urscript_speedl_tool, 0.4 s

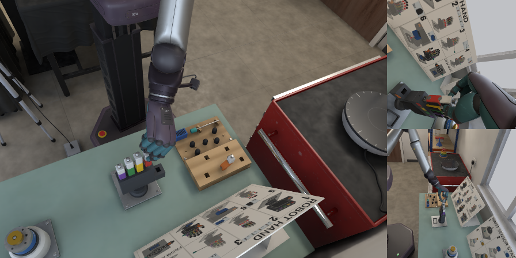R -48 611 314, -50 83 -26, 46 0 -89, 7, tips 16 31 124, 16 62 126, 7 45 63, -10 42 56, -22 41 51. Base. Camera 839, 9 84 54, 99 -11 0

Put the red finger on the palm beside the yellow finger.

speedl(in_tool([0.014, -0.004, 0.019, -0.05, 0.00, 0.04]), a=5)
rq_move(255)
set_thumb([0.000, 0.000, 0.000])
set_index([0.000, 0.000, 0.000])
set_middle([0.000, 0.000, 0.000])
set_ring([0.000, 0.000, 0.000])
set_little([0.000, 0.000, 0.000])
set_base([0.000, 0.000, 0.000])
